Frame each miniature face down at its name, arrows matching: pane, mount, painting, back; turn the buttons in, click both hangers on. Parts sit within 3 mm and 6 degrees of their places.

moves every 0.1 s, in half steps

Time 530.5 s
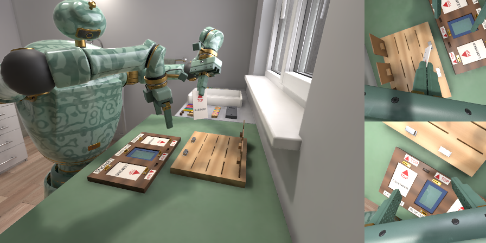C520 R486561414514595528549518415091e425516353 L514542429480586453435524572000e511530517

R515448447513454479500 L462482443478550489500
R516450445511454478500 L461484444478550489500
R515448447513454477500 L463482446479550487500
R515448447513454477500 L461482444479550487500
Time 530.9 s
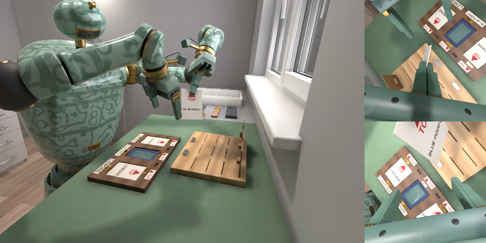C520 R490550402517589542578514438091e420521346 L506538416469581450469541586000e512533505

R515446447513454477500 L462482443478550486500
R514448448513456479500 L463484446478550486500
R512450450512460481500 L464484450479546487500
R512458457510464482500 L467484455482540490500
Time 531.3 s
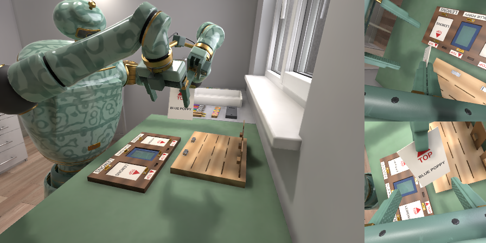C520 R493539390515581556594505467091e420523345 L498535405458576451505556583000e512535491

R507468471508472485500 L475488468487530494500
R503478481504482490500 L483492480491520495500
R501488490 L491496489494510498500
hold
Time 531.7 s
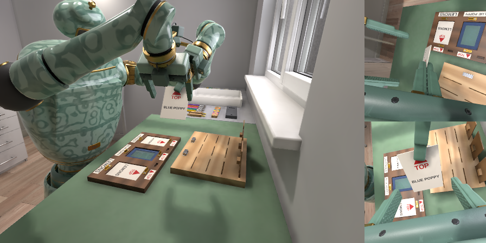C520 R494535386513579560598500479091e421522347 L495533400454575452517560578000e510535484

R499500501500500500500
hold
R499500504
R502502515 L499498501
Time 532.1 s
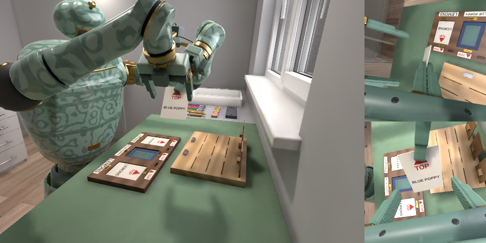C520 R494535387513579560598500479091e421522347 L495533400454575452517560578000e510536484

R505506528500500500496
R508510539
R508514545
R508512542499500499500
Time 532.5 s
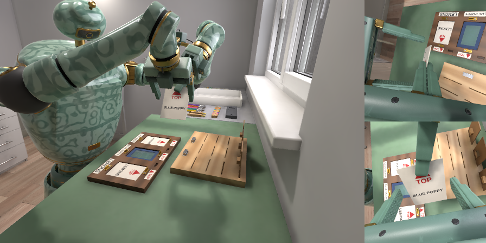C520 R496538395513579560598501479087e424524349 L496533400454575452517560578000e510536484

R505508531
R501502517
R500500506500500500486
hold
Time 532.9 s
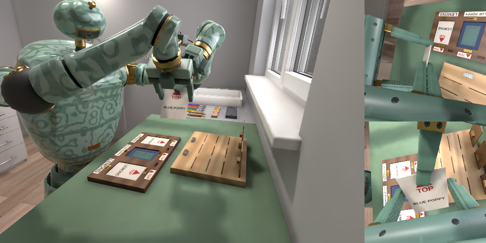C520 R497539398513579560598500479078e425524350 L495533400454575452517560578000e510536484

hold
hold
L499498501500500500516
R497498500501500499497
hold
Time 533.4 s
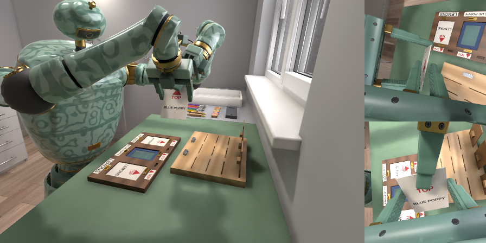C520 R497539398513579560598500479075e425525350 L496533401454575452517560578015e510536484

hold
L500496503500500500503
L511482512
R499502499499500501500 L521468519500494500512
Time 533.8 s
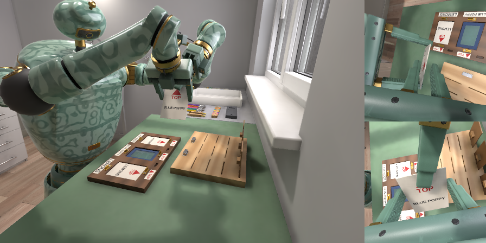C520 R497539398513579560598500479075e425525350 L497532401454575452516560578019e510534485

R494512492497504503500 L533476511501470508500
R488522484496510504500 L544494496503446518514
R478532494494524510500 L546512484503432524500
R469538510490538518500 L544520477503424524514
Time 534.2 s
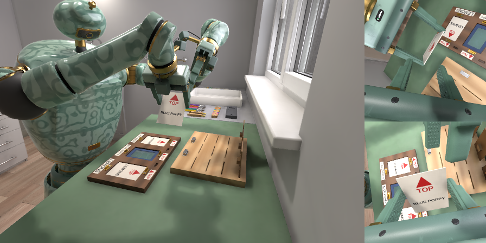C520 R494544396515581557595503470075e422527347 L505530401464571439482558579045e512535491

R466542521489546522500 L544522477503422524500
R465544522487548523500 L544522480503424524514
R462544522486548522500 L546524482502424525500
R462544522484548524500 L546524482502424525511
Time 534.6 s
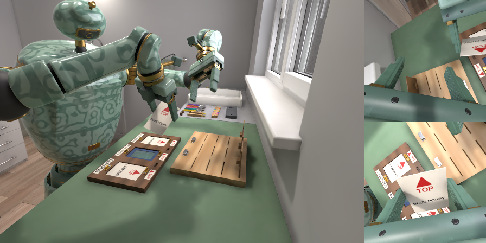C520 R487553401518589542577513438075e417525342 L515536396491569428431548554073e512538496

R462544522486550525500 L547524483504424525500
R460546524487550523500 L546524484504422525504
R459546522487550523500 L544526486503422524500
R459542522486550525500 L543526487503424524500
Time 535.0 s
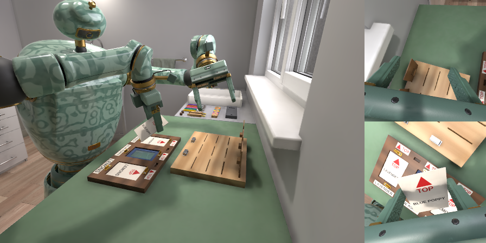C520 R478564406514596525545516412075e417518344 L526542392519572433405531506088e512535494

R460542521486550525500 L542526489504424525500
R459542522486548522500 L543526490504422525500
R458544524486550522500 L540528490503422524500
R458542524486550525500 L539528492502422525500
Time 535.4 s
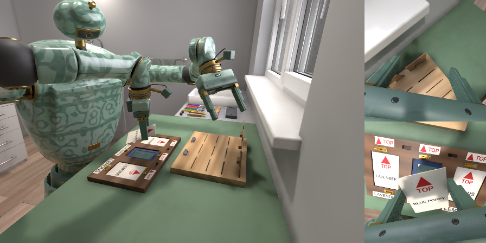C520 R469573411504599511507510401075e421511350 L535548390538579452413513452088e510529484

R460538524487546523500 L539526492503422527500
R464536519488540519500 L536526492504424525500
R475536513492528512500 L531526492504428522500
R488534508496514507500 L527528494503436521500
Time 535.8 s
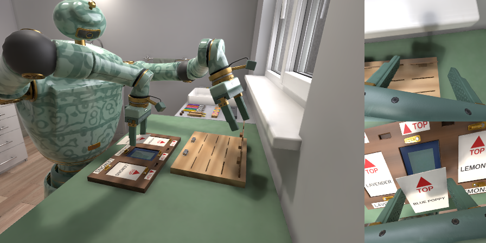C520 R462582415491600503477501403075e426507357 L544555388542588478451502413088e504524468

R493522505499506504500 L517534496501456514500
R499506501500502500500 L507538498502478507500
L501524501
L497508500
